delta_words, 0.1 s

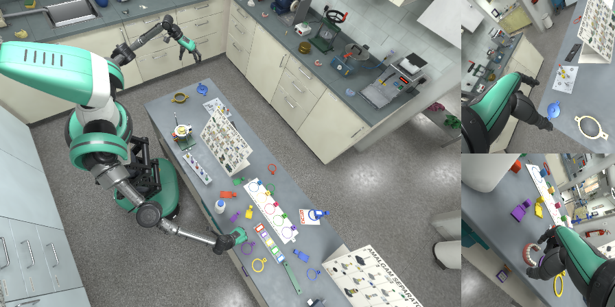R 164 1194 110, 23 95 -21, 69 0 72, 41, tips 15 8 124, 15 85 125, 7 44 75, -10 40 66, -22 39 60. L -155 888 1074, 0 100 0, -99 0 15, 94, tips 15 8 124, 23 -99 126, 7 -102 126, -10 -40 66, -22 -39 60. Base. Camera 1214, 9 88 46, 99 -10 0

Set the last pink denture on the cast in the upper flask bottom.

R right 0 tipaway 0 close 1t500501500i500499500m500500500r500500500l501500500 L right 0 close 1t500500500i500497499m500500500r500500499l500500500 B500500500
